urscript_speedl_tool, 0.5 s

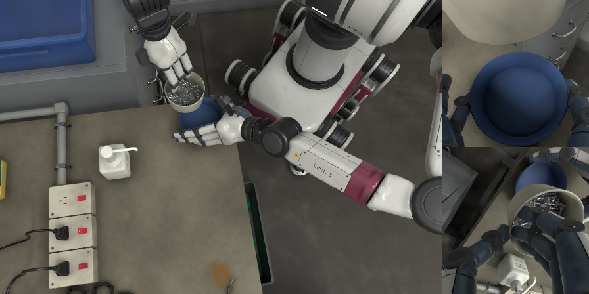R -93 744 427, 11 98 -14, 76 -18 -63, 0, tips 0 -13 144, 23 9 147, 0 2 144, -23 12 147. L -30 855 384, -76 50 42, 55 15 82, 125, tips 0 62 147, 23 -87 140, 0 -81 144, -23 -52 151. Camera 1640, 2 94 33, 100 -2 0

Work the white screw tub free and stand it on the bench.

speedl(in_tool([-0.089, 0.044, -0.005, 0.00, -0.04, 0.24]), a=5) # right
rq_move(255) # right
set_thumb([0.000, 0.000, 0.000]) # right
set_index([0.000, 0.000, 0.000]) # right
set_middle([0.000, 0.000, 0.000]) # right
set_ring([0.000, 0.000, 0.000]) # right
speedl(in_tool([0.000, 0.000, 0.000, 0.00, 0.00, 0.00]), a=5) # left
rq_move(32) # left
set_thumb([0.000, 0.000, 0.000]) # left
set_index([0.000, 0.000, 0.000]) # left
set_middle([0.000, 0.000, 0.000]) # left
set_ring([0.000, 0.000, 0.000]) # left
